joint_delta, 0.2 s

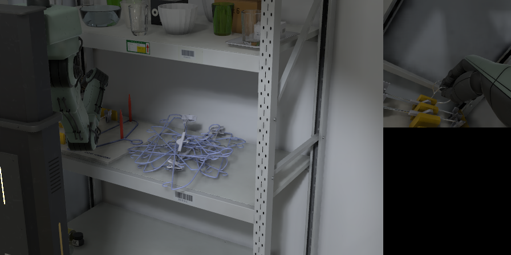R joints -24 34 82 46 -63 -43, 685 453 138, 21 50 -84, 34 77 54, 0, tips 19 52 148, 31 61 150, 8 61 149, -13 52 68. Torso joints 497. Base. Camera -1274 -1101 901, 84 41 -35, 44 -90 -1

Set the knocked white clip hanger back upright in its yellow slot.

R517527442579468419500t502513495i498493497m500495497r500500500 B500500500
